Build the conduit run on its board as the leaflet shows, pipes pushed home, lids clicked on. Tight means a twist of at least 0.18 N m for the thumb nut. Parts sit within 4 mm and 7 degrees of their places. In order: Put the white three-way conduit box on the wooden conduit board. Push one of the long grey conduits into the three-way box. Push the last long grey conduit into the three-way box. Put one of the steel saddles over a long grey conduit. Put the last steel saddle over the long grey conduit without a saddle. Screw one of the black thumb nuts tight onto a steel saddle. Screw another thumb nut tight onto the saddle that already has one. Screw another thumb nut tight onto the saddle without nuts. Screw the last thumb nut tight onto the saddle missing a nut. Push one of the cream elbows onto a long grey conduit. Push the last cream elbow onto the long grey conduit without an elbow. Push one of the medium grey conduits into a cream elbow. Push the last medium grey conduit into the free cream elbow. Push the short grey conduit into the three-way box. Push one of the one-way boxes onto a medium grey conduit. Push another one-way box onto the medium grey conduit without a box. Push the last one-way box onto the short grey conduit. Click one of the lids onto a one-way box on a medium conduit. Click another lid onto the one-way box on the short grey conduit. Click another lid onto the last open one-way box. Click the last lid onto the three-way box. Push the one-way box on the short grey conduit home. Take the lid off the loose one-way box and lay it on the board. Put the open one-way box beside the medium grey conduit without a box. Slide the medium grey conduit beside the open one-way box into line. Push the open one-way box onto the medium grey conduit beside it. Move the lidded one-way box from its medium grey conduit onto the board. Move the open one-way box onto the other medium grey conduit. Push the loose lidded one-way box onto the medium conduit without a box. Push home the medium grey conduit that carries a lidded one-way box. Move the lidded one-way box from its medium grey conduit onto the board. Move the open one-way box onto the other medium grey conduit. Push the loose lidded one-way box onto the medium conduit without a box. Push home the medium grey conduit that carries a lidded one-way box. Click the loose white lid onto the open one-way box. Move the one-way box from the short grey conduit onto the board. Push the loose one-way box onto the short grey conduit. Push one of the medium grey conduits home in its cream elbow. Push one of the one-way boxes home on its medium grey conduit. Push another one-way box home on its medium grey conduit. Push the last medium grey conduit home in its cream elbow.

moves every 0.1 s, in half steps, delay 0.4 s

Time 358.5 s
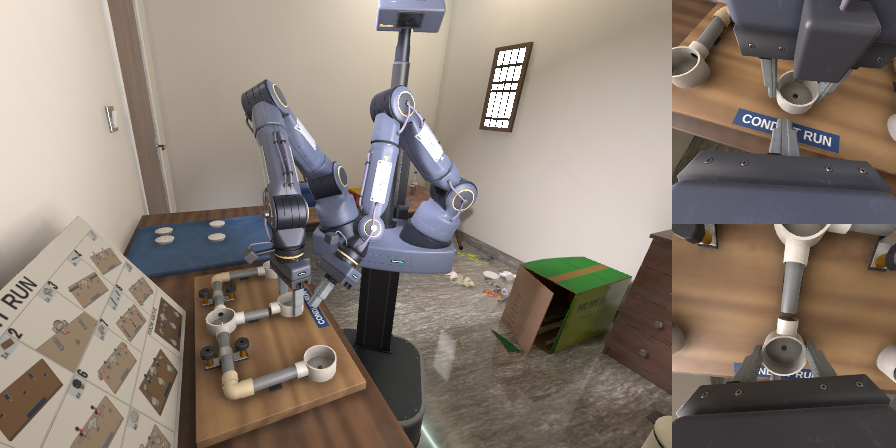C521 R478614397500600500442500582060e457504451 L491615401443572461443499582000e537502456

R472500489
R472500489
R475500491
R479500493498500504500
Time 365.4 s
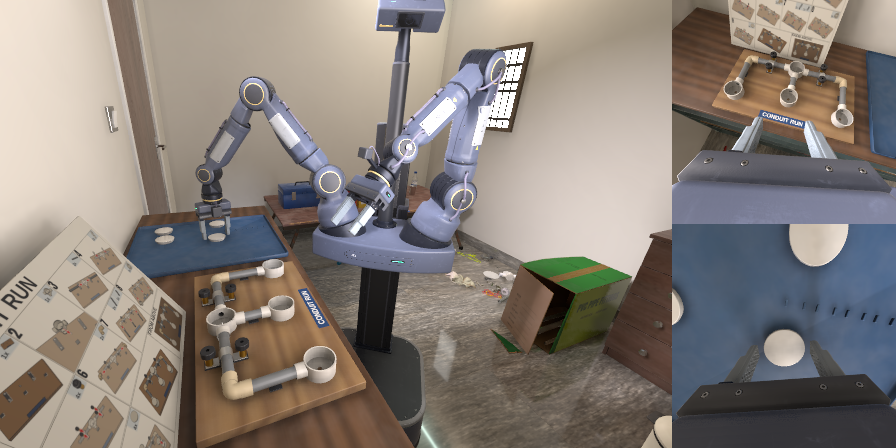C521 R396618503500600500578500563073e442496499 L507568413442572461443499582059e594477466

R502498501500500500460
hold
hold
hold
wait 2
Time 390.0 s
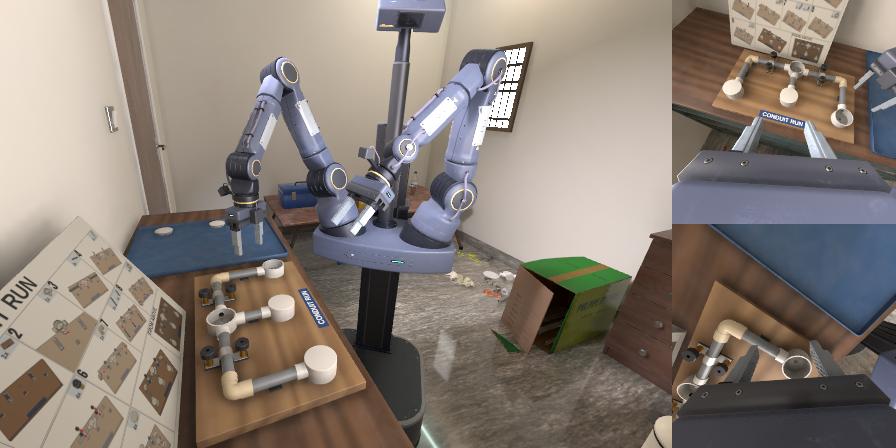C521 R438599451500600499550500587073e461484499 L507568413442572461443499582059e594477466

R440496590500520500500
R439496592502520501500
R441496591502520501500
R441496593502520501500
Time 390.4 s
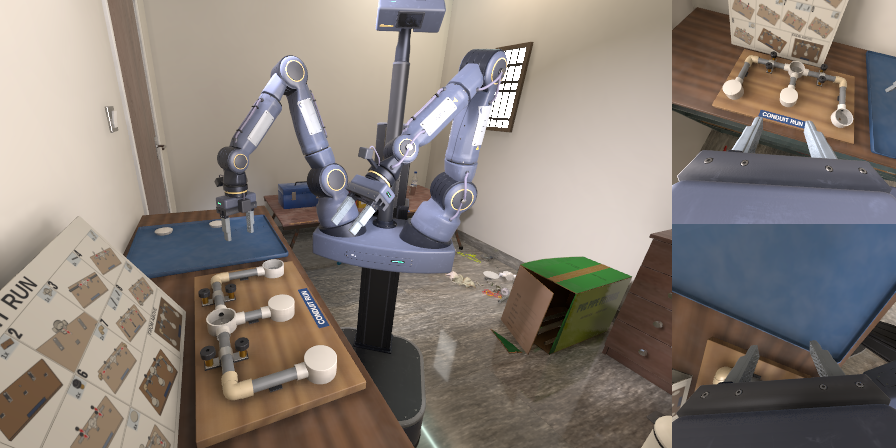C521 R427599469500600499561500580073e466482504 L507568413442572461443499582059e594477466

R441496591500518500500
R441496593500520500500
R441496593501520503500
R441496591501520503500
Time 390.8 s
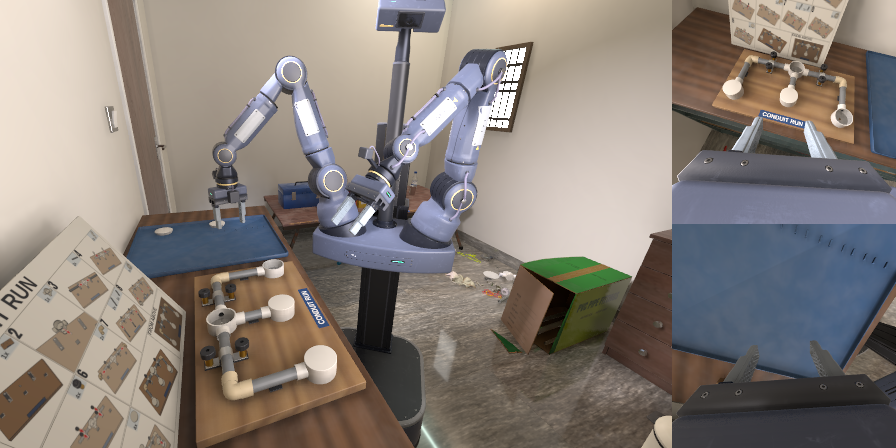C521 R414598489500600500572500569073e465482505 L507568413442572461443499582059e594477466

R440496595502520501500
R441496593500520500500
R442498589500518500500
R448502583500518500500
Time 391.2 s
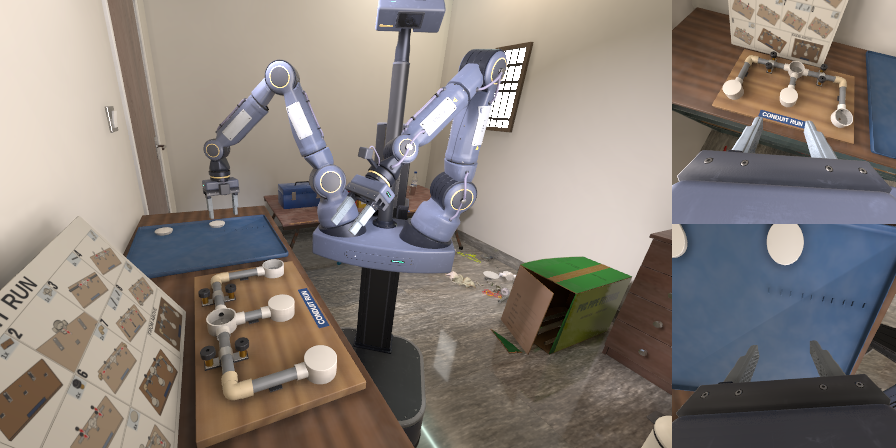C521 R399597512500600500583500556073e458485503 L507568413442572461443499582059e594477466

R455510571502516501500
R472532548501510503500e458534518
R488550523
R496546507500502500500
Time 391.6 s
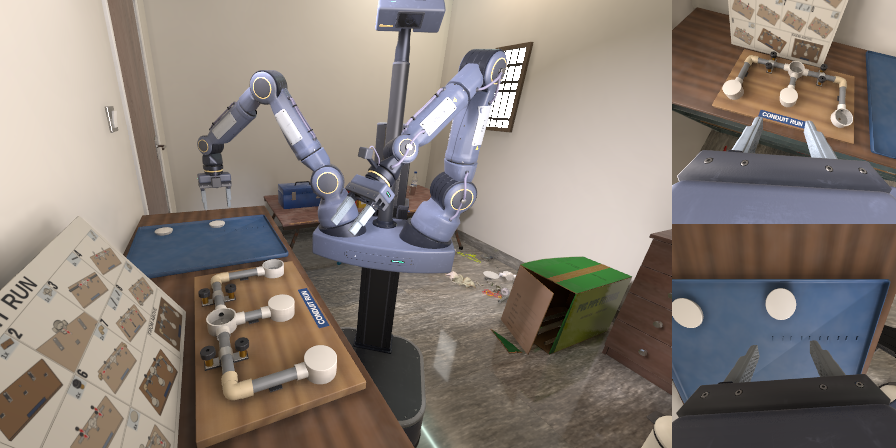C521 R387598531501600500590500544073e446492505 L507568413442572461443499582059e594477466

R500530500
R503514499
R504506500
R502502501
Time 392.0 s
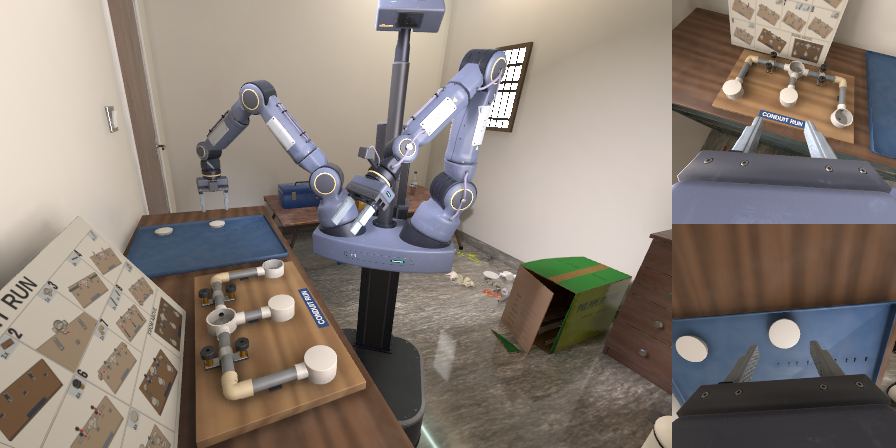C521 R384607536500600500591500541073e439499508 L507568413442572461443499582059e594477466

hold
hold
hold
R504518502
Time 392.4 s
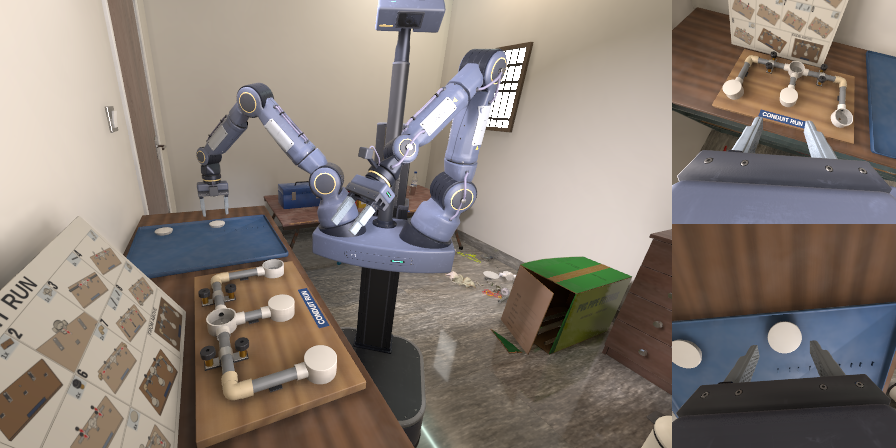C521 R384609536500600500591500541073e437500508 L507568413442572461443499582059e594477466

R504536502
R502538501
R502528501
R502518501501498503500
R502510501
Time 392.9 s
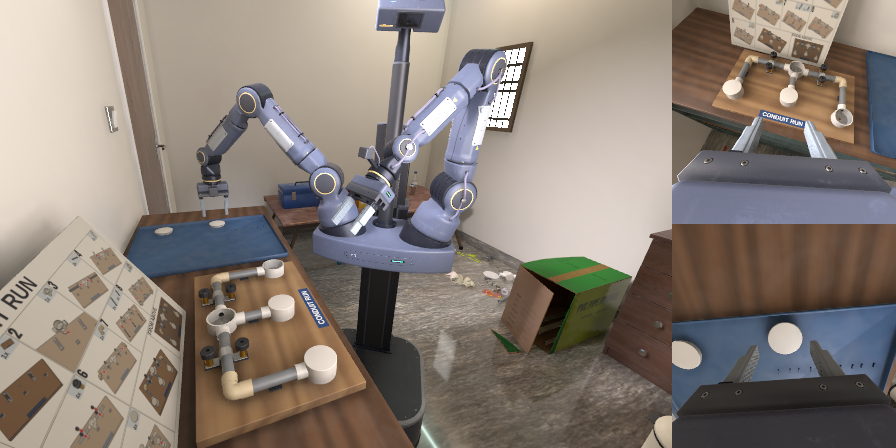C521 R384612536500600500591500541073e436502508 L507568413442572461443499582059e594477466

R502504501500500500500
R502502501
hold
hold
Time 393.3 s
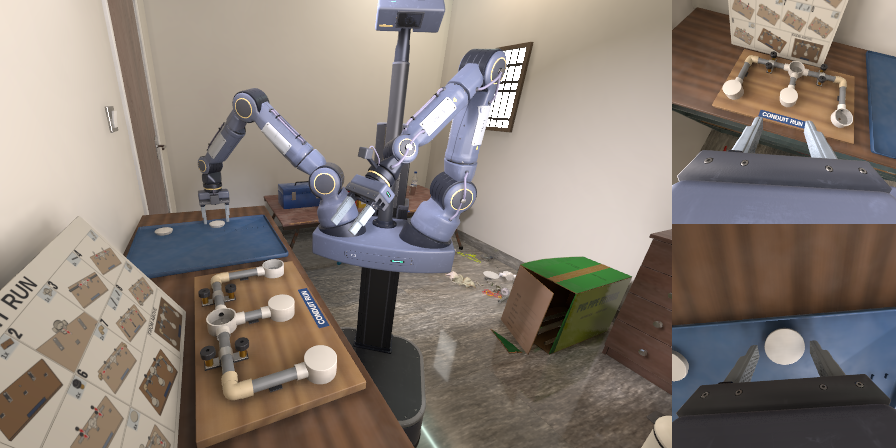C521 R384618536500600500591500542073e434504509 L507568413442572461443499582059e594477466

R502498501500500500460
R502498501500500500460
R502498501500500500460
hold
R502498501500500500460
R502498501500500500490
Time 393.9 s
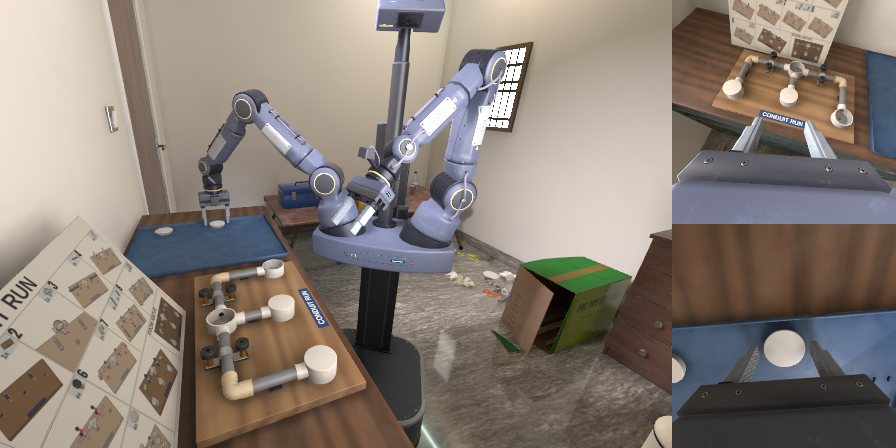C521 R384618536500600500591500542073e433505509 L507568413442572461443499582059e594477466

R503498499499500502490
R503498499499500502490
hold
hold
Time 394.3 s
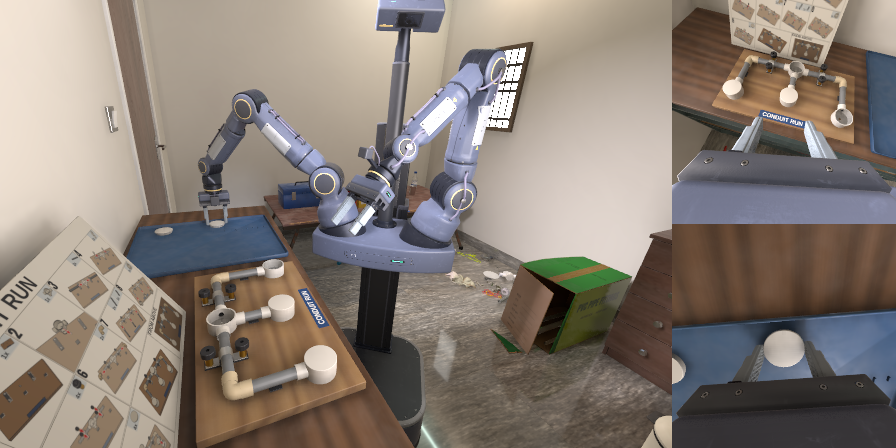C521 R384618536500600500591500542058e433505509 L507568413442572461443499582059e594477466

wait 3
R502468501
R503436499
R507416495500498500500
R515414485501496498500
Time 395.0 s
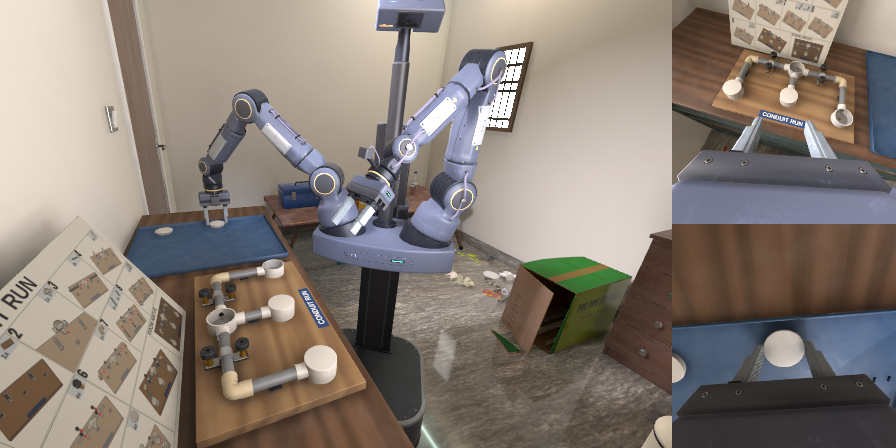C521 R384618536500600500591500542058e433505509 L507568413442572461443499582059e594477466

R533436464501488498500
R553466440500480500500
R564484423500476500500
R571492416500474500500
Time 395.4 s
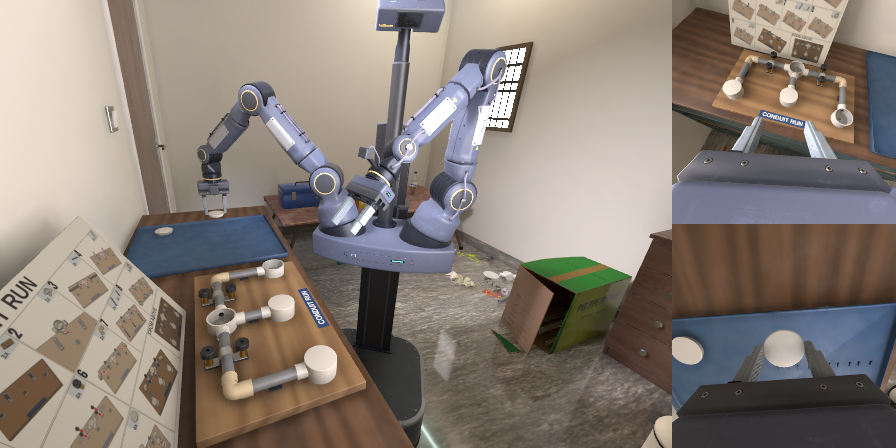C521 R385602534500600500590500543058e442496507 L507568413442572461443499582059e594477466

R575494413500472500500
R574494415498472499500
R574494415499472497500
R574494415500472500500
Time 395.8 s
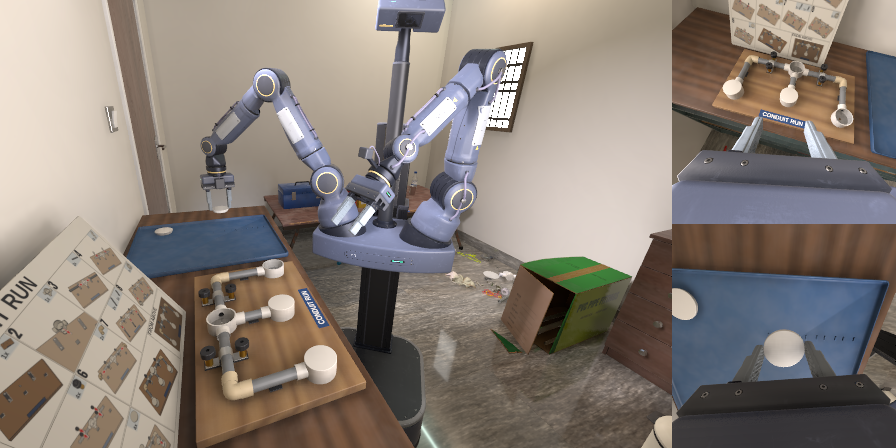C521 R398598518499600500582500558058e455487504 L507568413442572461443499582059e594477466

R573492417500474500500
R574492415498474499500
R573494417498474499500
R576494414498472499500
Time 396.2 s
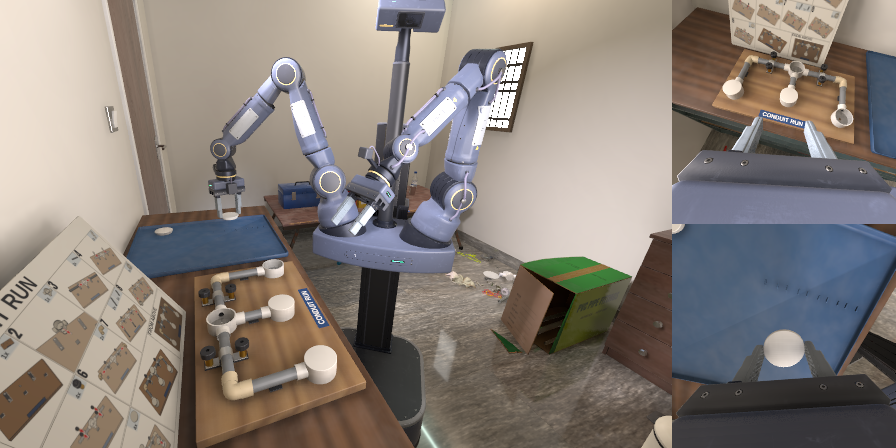C521 R415597497499600501566500575058e467481506 L507568413442572461443499582059e594477466

R575494413500472500500
R573494417501472498500
R574494415499472497500
R574494415498474499500
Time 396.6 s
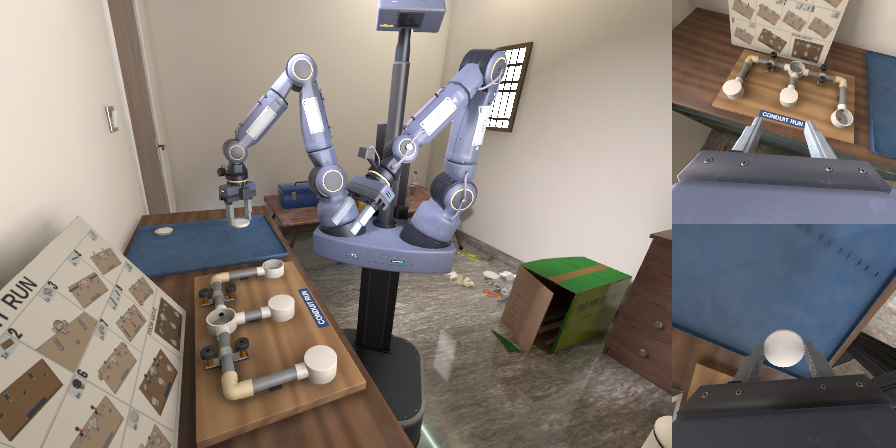C521 R430595478499600500549500587058e474479509 L507568413442572461443499582059e594477466

R574494415498474499500
R572494418498474499500
R568498421498474499500
R559506429500478500500
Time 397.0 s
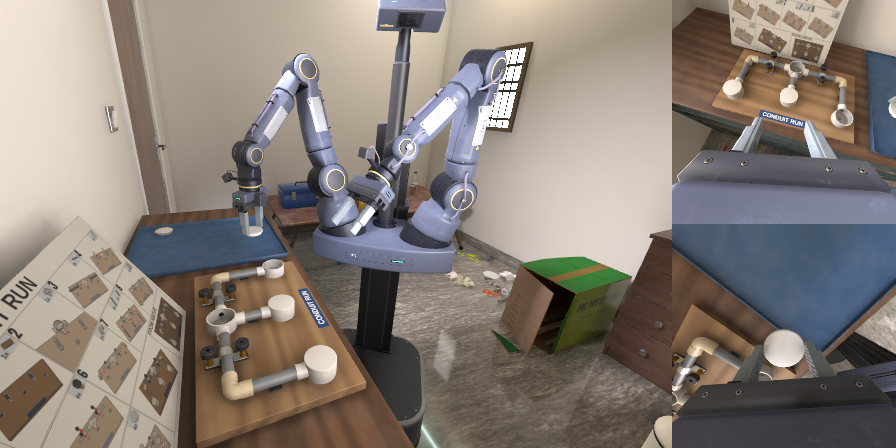C521 R444594461499600500532500595058e472480509 L507568413442572461443499582059e594477466

R539530453500486500500
R521550477498492499500
R508546493
R504530500
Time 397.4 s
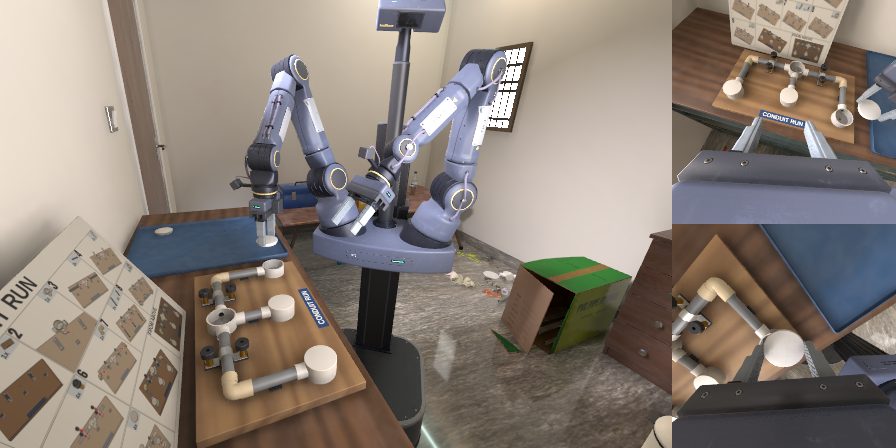C521 R458594444499600500514500599058e463483501 L507568413442572461443499582059e594477466

R503518504500500500500
R501508503
R499502502
hold
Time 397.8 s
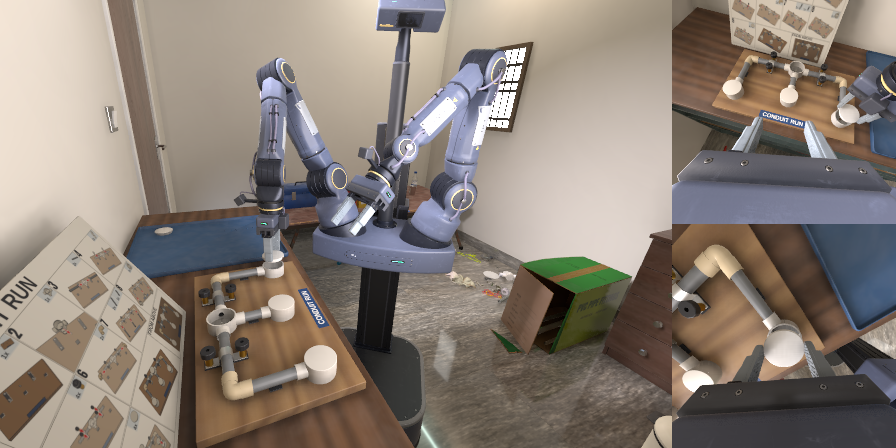C521 R460604440500600500510500599058e456486492 L507568413442572461443499582059e594477466

hold
hold
hold
R502508501
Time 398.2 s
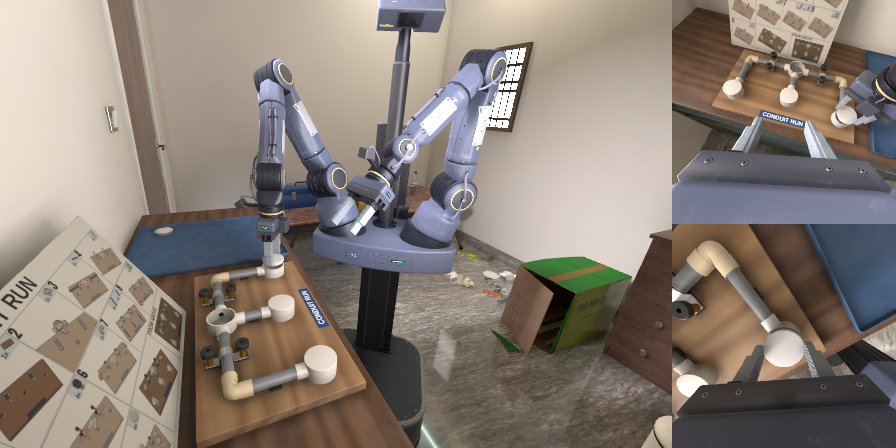C521 R460605440500600500510500599058e456487491 L507568413442572461443499582059e594477466

R501516503
R501516503
R501514503
R501514503e487510491
R503514504
R502516505
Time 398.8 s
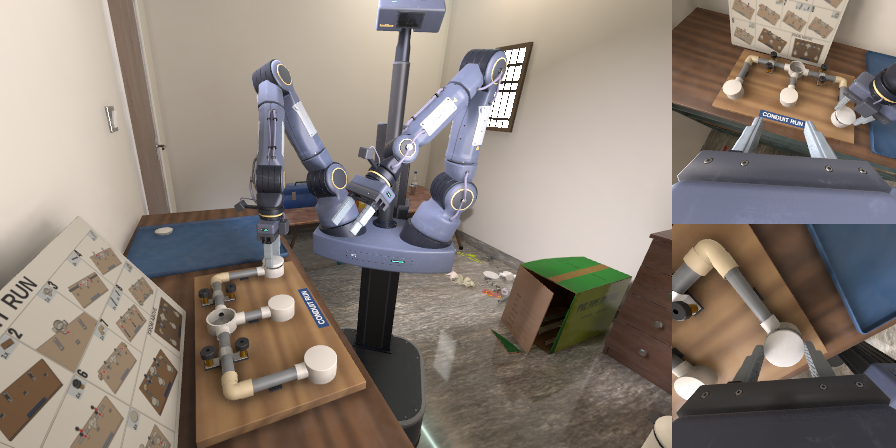C521 R460607440500600500510500599058e454488489 L507568413442572461443499582059e594477466

R502518505
hold
R502518505
hold
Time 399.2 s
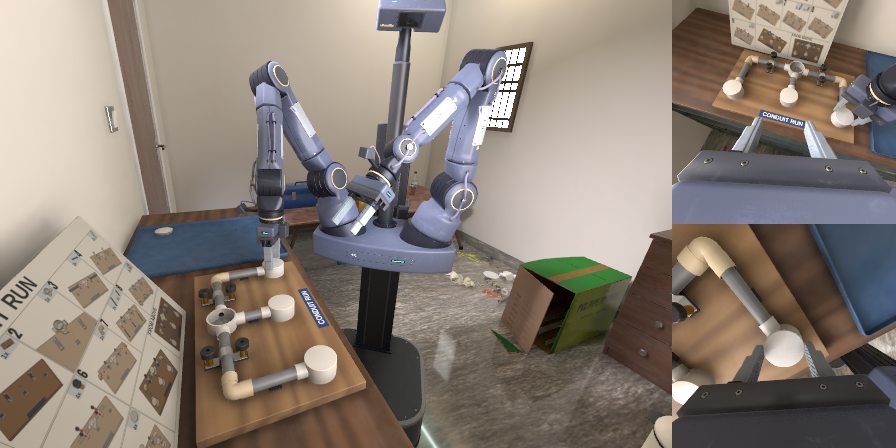C521 R460609440500600500510500599058e453489488 L508568413442572461443499582059e594477466

hold
R504510505
R507504504
R507502504
R507500504
R505498503
hold
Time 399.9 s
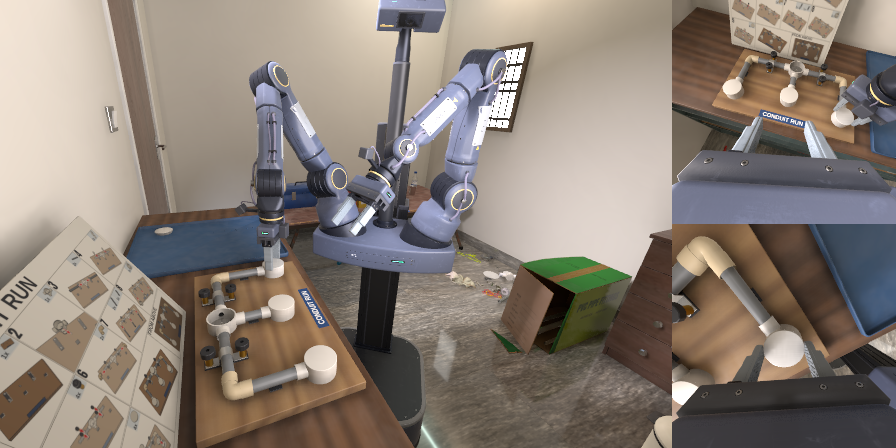C521 R460609440500600500510500599058e453489488 L507568413442572461443499582059e594477466

hold
R502500501500500500510
hold
hold
hold
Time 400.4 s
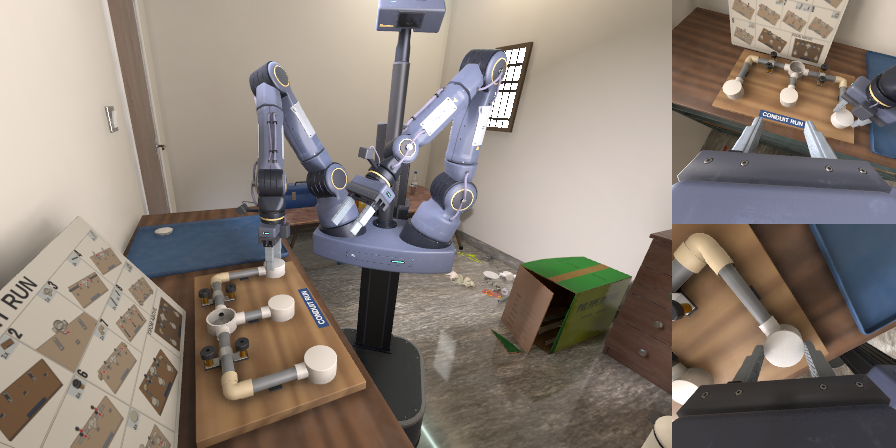C521 R461609441500600500510500599058e453489488 L507568413442572461443499582059e594477466

R501494503500500500505
R497474505499502502500
R487454511499504502500
R463458526500508500500
R438472539500512500500
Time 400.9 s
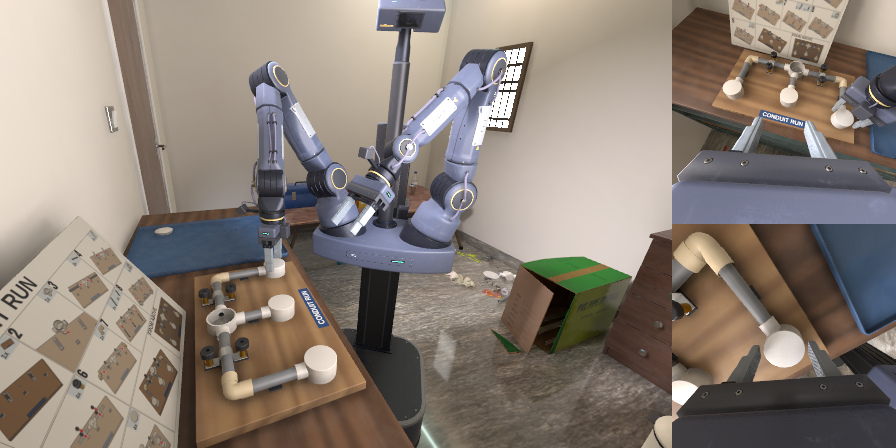C521 R461608441500600500511500599073e453488488 L507568412442572461443499582059e594477466

R420486547500514500500
R410492553500516500500
R409496555500518500500
R408496557502518501500
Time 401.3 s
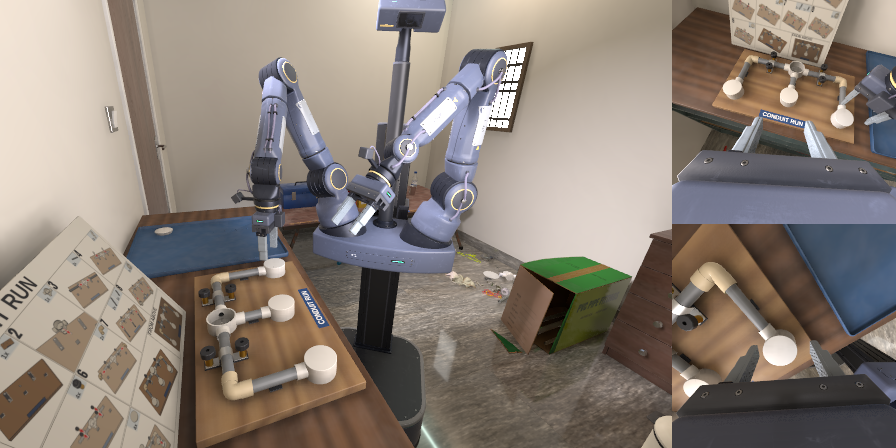C521 R453601446499600500516500599073e459484498 L507568413442572461443499582059e594477466

R405496558502518501500
R408496557500518500500
R410496556499516502500
R408494557501516503500
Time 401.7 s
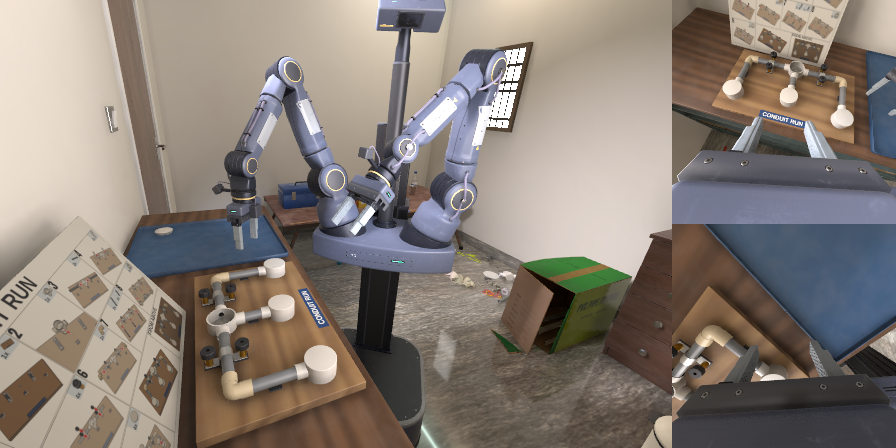C521 R433600457500600500528500596073e462483502 L507568413442572461443499582059e594477466

R409494555502518501500
R411496554500518500500
R408496557499518502500
R410496556499516502500
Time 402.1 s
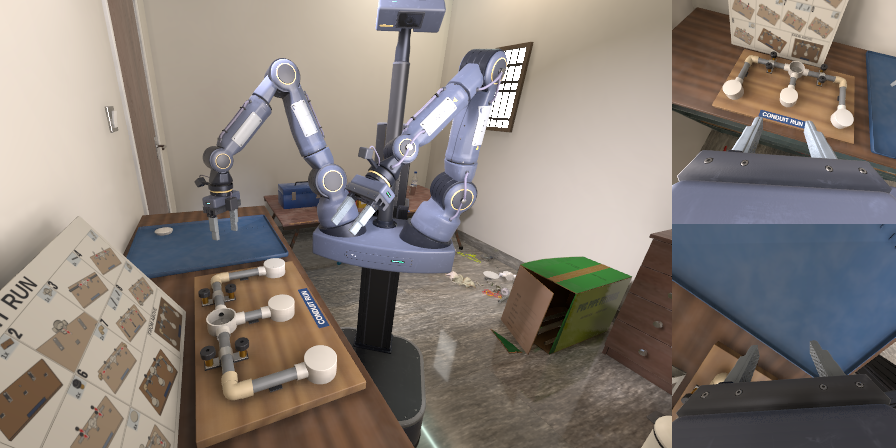C521 R410599472500600500542500591073e458485502 L507568413442572461443499582059e594477466

R409496555500518500500
R409496555502518501500
R409494555502518501500e450540509
R410494556499518502500
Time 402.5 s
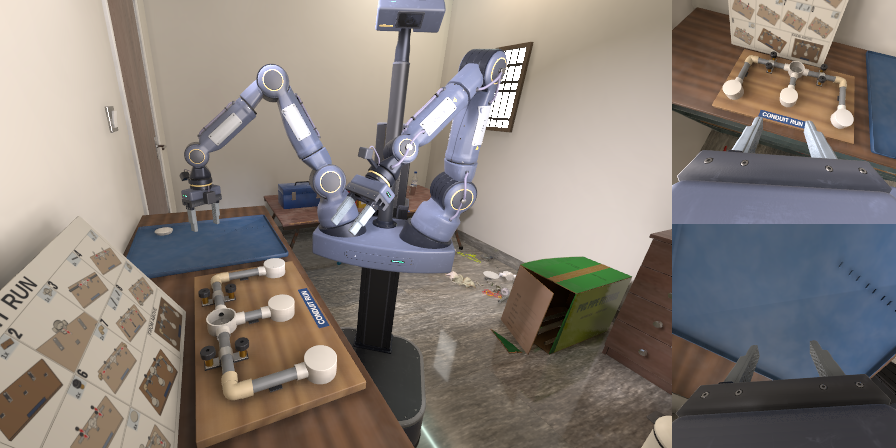C521 R391598484500600500554500584073e450489501 L507568413442572461443499582059e594477466

R410494556499516502500
R408494557502516501500
R409496555502518501500
R410498553499518502500
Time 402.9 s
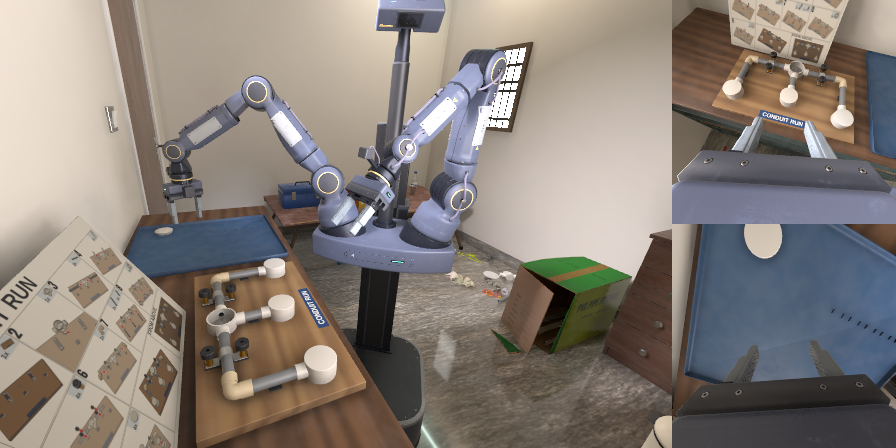C521 R373598494500600500563500577073e439498503 L507568413442572461443499582059e594477466

R419502549499516502500
R432510541499512502500
R456532526501508503500
R482550513501504503500
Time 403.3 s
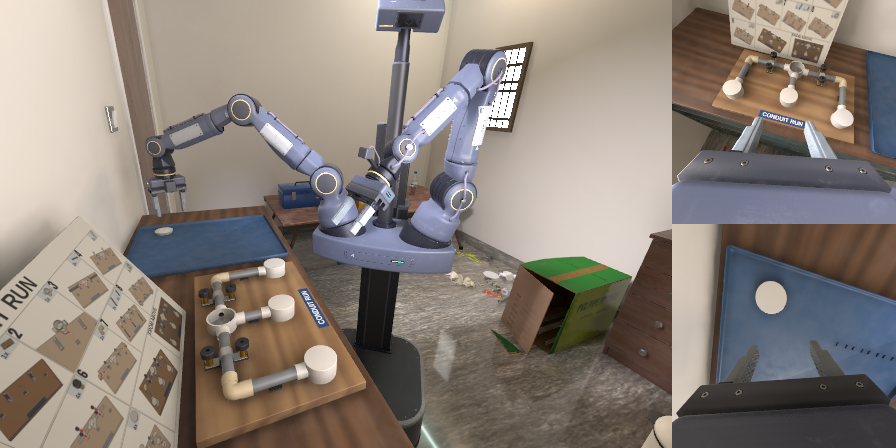C521 R353597507501600500573500569073e427512505 L507568413442572461443499582059e594477466

R495544504
R499526502
R502512501
hold
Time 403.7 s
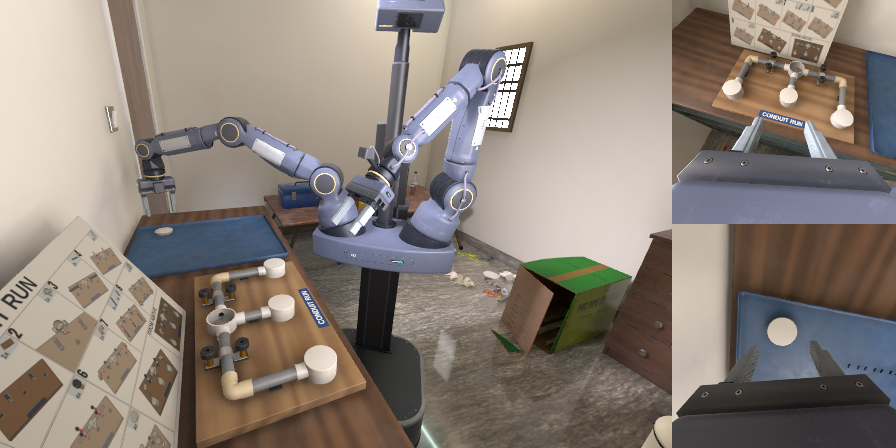C521 R343606513500600500577500563073e419527507 L507568413442572461443499582059e594477466

R503502499
hold
hold
hold
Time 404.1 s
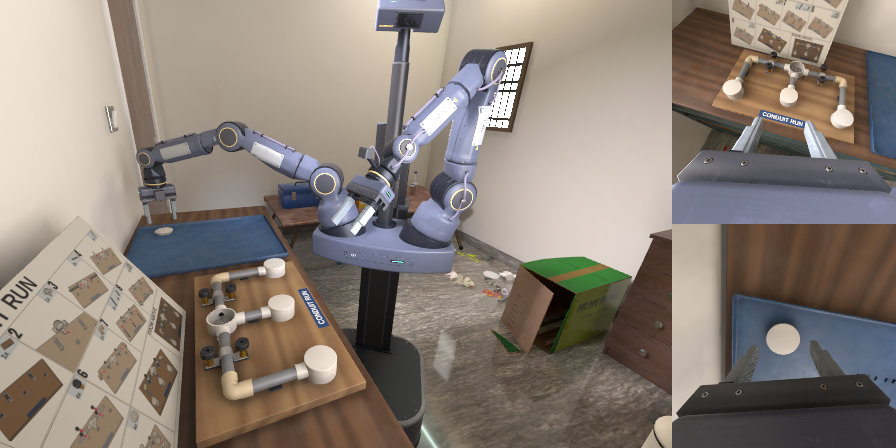C521 R343609513500600500577500564073e418528508 L507568413442572461443499582059e594477466

R503516499
R501534498
R501536498
R501528498
R504518500
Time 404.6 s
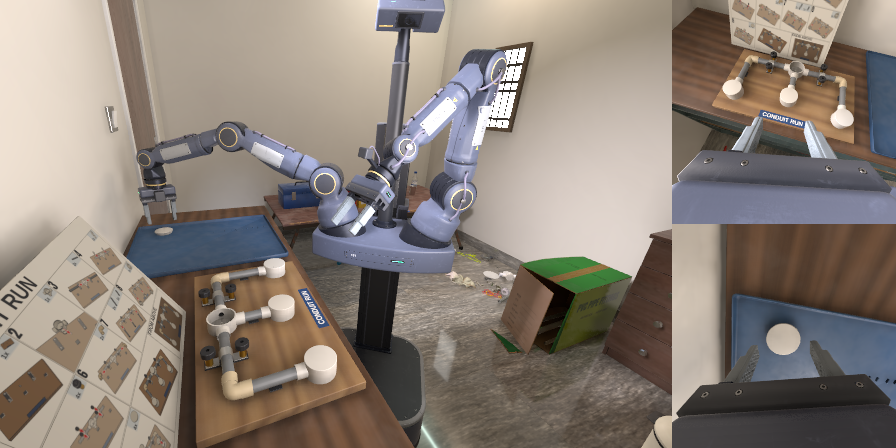C521 R343609513499600500577500564073e418529507 L507568413442572461443499582059e594477466

R502510501
hold
R502502501
hold
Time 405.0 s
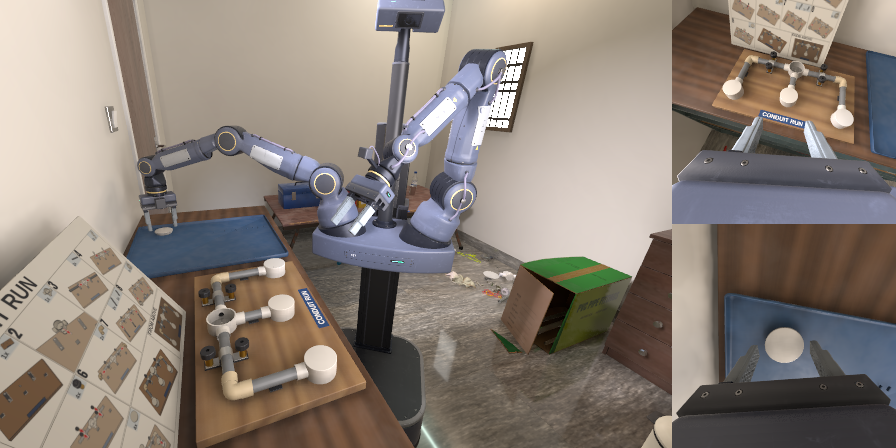C521 R343617512500600500577500564073e417532507 L507568413442572461443499582059e594477466

R504498502500502500460
R502498501500502500460
R502498501500500500460
hold
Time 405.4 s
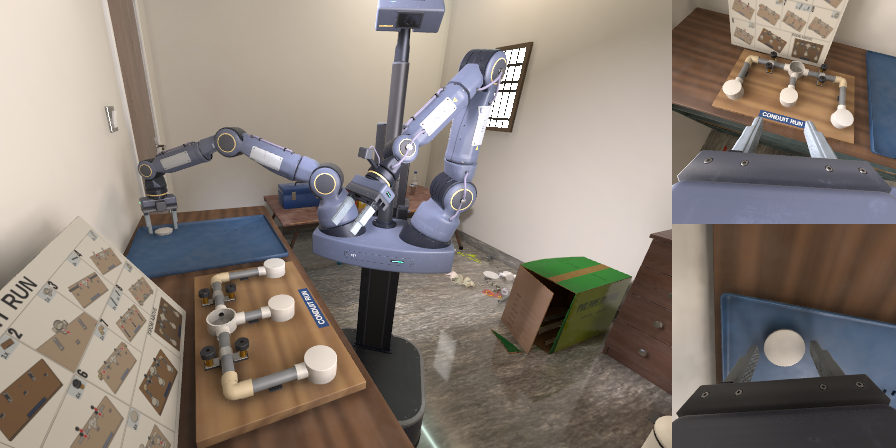C521 R343618512500600500577500564073e417533507 L507568413442572461443499582059e594477466

R504498502500500500460
R504498502500500500490
R502498501500500500490
R502498501500500500490
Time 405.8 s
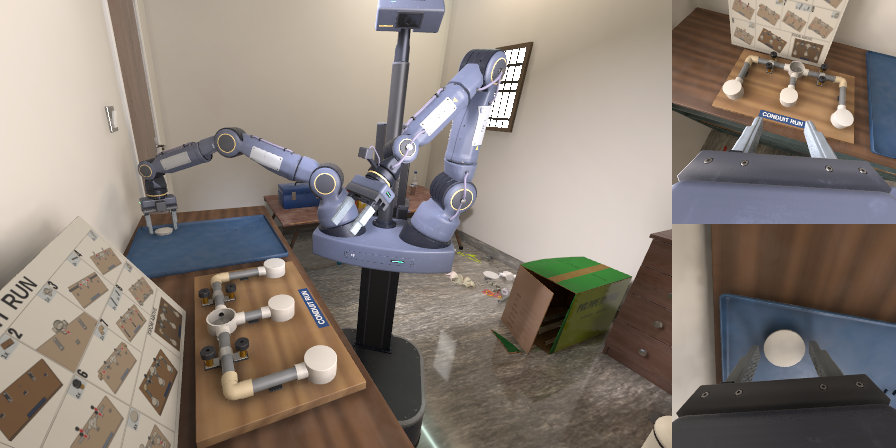C521 R343618512500600500578500563059e417533507 L507568413442572461443499582059e594477466

hold
hold
hold
hold
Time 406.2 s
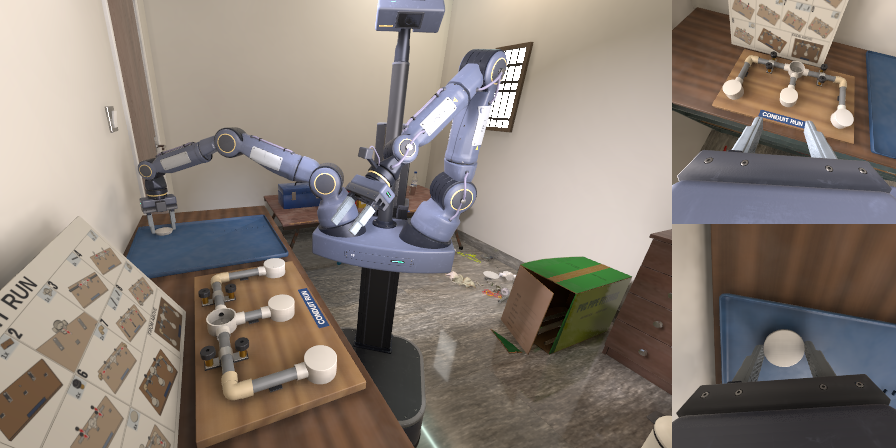C521 R343618513500600500578500563058e417533507 L507568413442572461443499582059e594477466

R503468499
R503436499
R507414495
R517416486500498500500
R533434464500494500500
R550462441500492500500
R563482425500492500500
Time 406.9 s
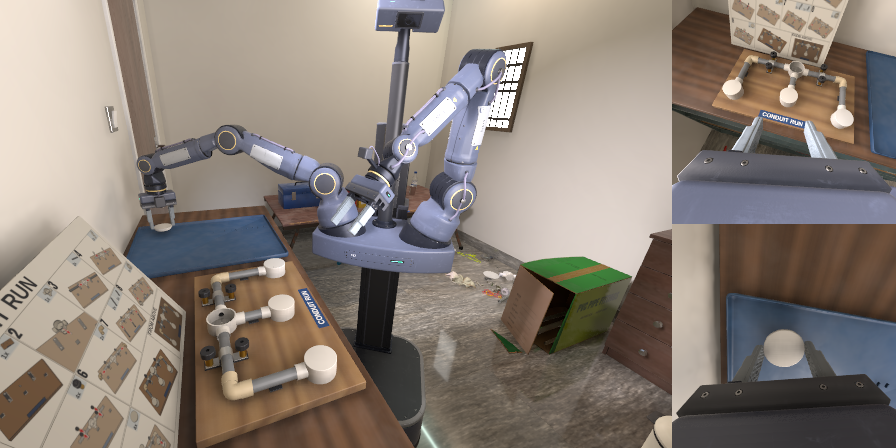C521 R343607512500600500578500563058e419527507 L507568413442572461443499582059e594477466

R569490419500492500500
R570494417498490499500
R570494417498490499500
R572494414500490500500
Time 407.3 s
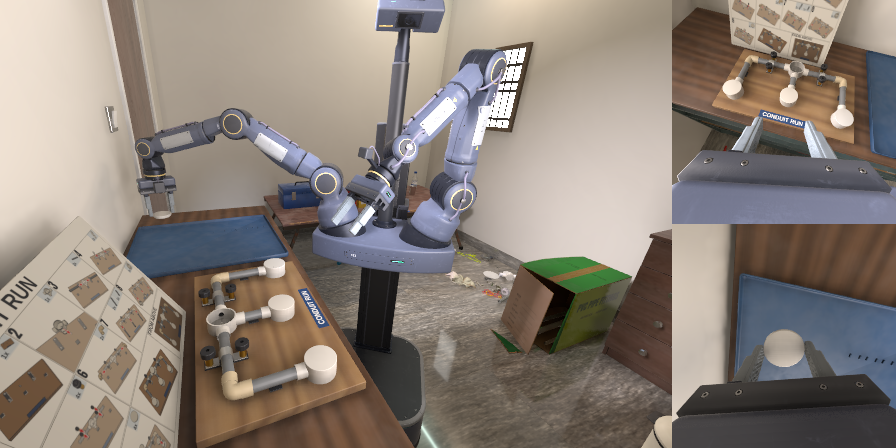C521 R350598502499600500575500566058e427513502 L507568413442572461443499582059e594477466

R571494416500490500500
R570494417501490498500
R569494419501490498500
R571492416498490499500
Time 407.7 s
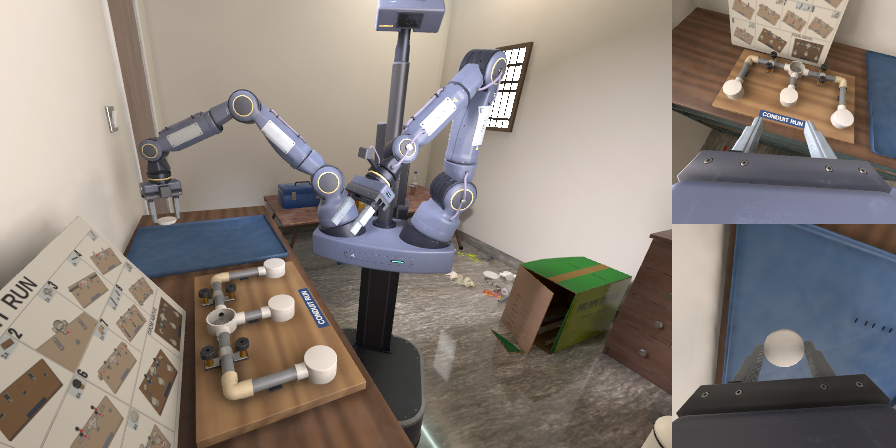C521 R365597484499600500570500571058e435502497 L507568413442572461443499582059e594477466

R573494417498490499500
R573494417500490500500
R571494416500490500500
R569492419500492500500
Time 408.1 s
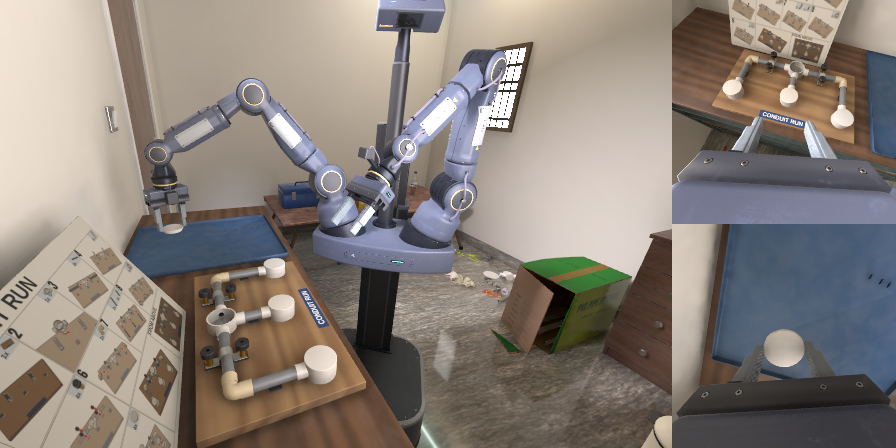C521 R379596465500600501564500577058e441497493 L507568413442572461443499582059e594477466

R570494417498492499500
R570494417498490499500
R571494416500490500500
R573494417500490500500
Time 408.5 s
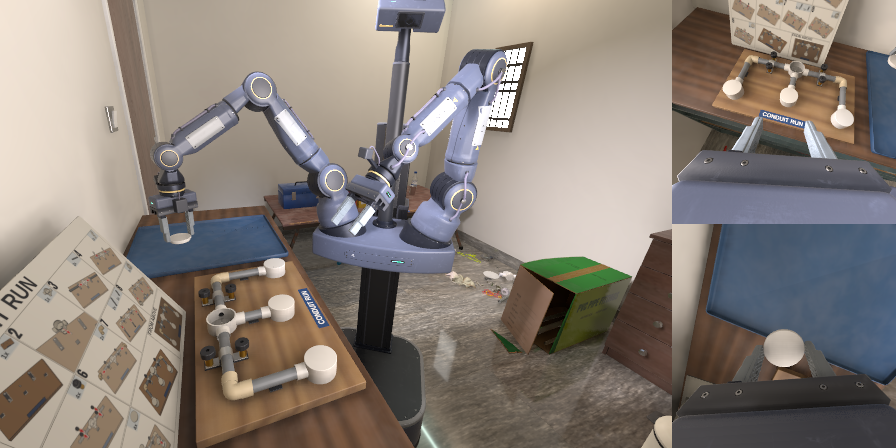C521 R396595444500600501558500582058e445494488 L507568413442572461443499582059e594477466

R570494417498490499500
R570494417498490499500
R571494416500490500500
R571494416499490502500
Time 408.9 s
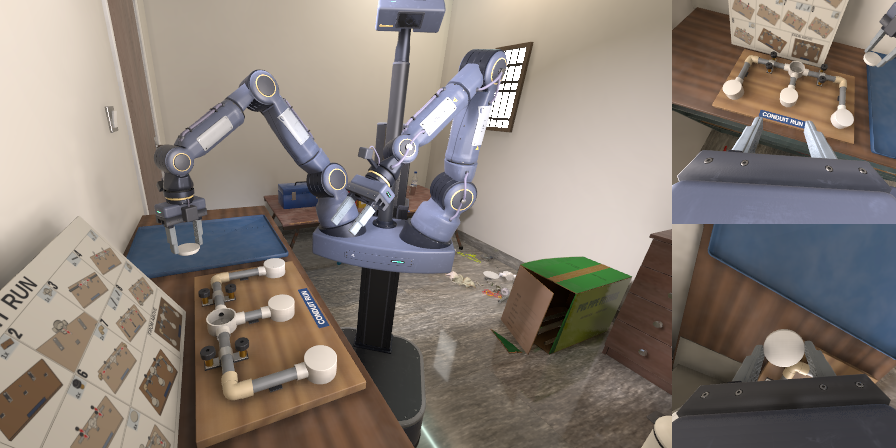C521 R411595425500600500552500586058e446495481 L507568413442572461443499582059e594477466

R571494416499490502500
R570494417500490500500
R568496421498490499500
R565500426498490499500
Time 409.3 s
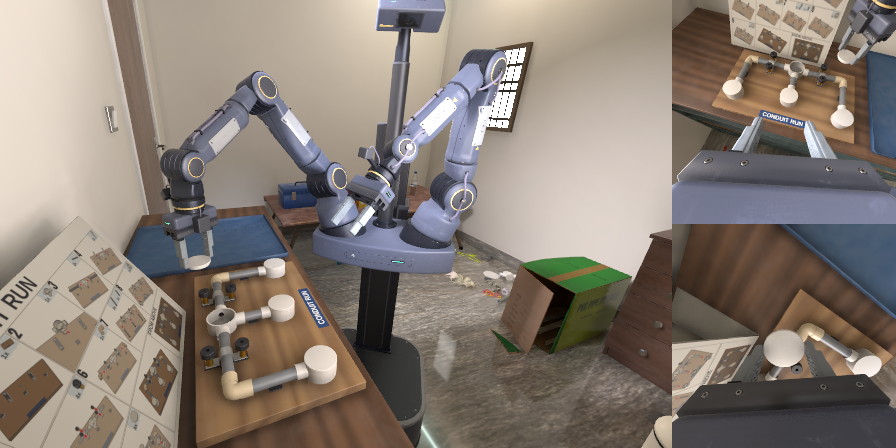C521 R423594408500600500546500589058e448497471 L507568413442572461443499582059e594477466

R555510437500492500500
R535532460
R517550482
R506546497
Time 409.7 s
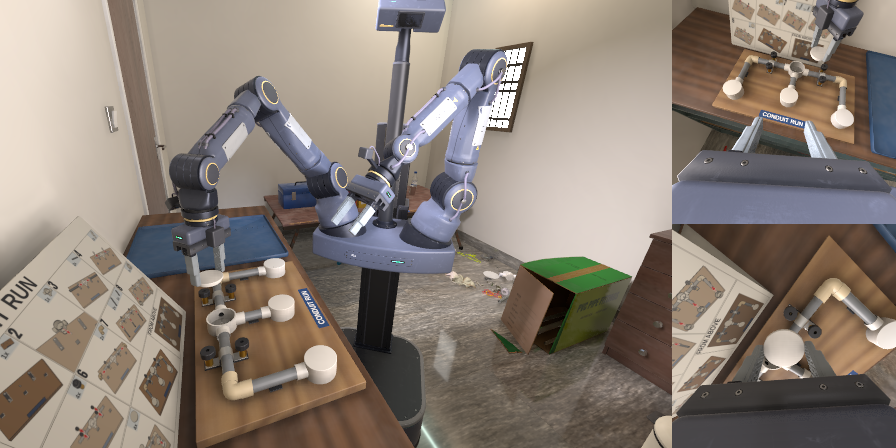C521 R438593390500600500539500592058e451502459 L507568413442572461443499582059e594477466

R502530501
R501514503
R501506503
hold
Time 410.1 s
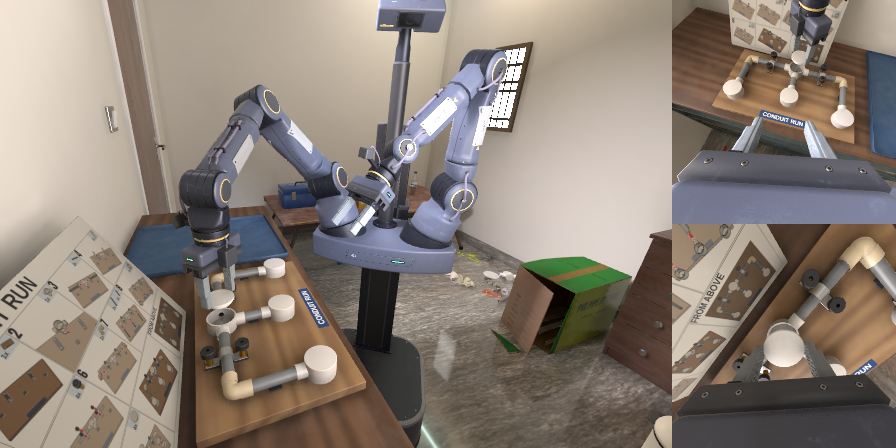C521 R444601382500600500537500593058e452507451 L507568413442572461443499582059e594477466

hold
hold
R502498501
hold
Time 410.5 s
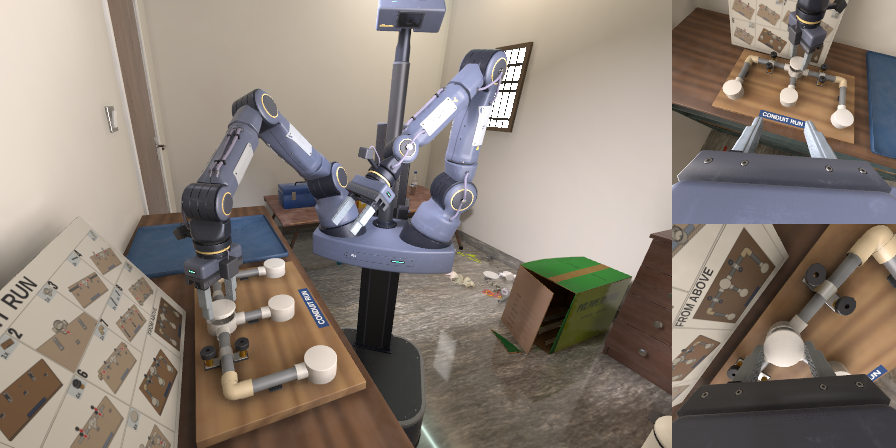C521 R444604382500600500537500593058e451508451 L507568413442572461443499582059e594477466

hold
R502508501
R502516501
R502516501
R502512501
R501512503
R503512504
